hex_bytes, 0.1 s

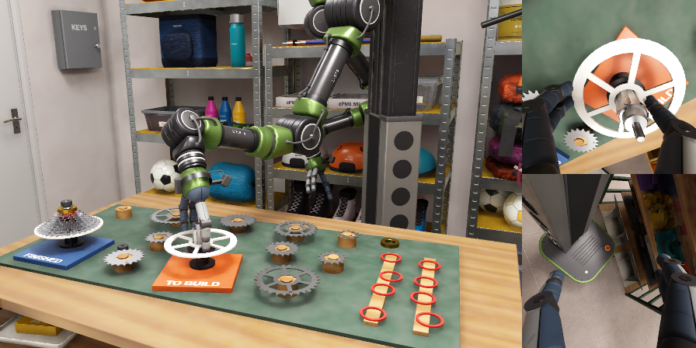R 218 508 1703, 8 82 -56, -58 -42 -70, 126, tips 0 -75 146, 12 74 147, -12 74 147. L -145 374 947, -1 100 1, 42 1 -91, 97, tips 0 58 146, 12 -56 147, -12 -56 147. Base. Camera 1352, 0 24 97, 100 2 0

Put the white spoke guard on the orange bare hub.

8008008008008008000008008008008008008008008008008008008008008008003B180081C7FF8007E68008007E6800800800800
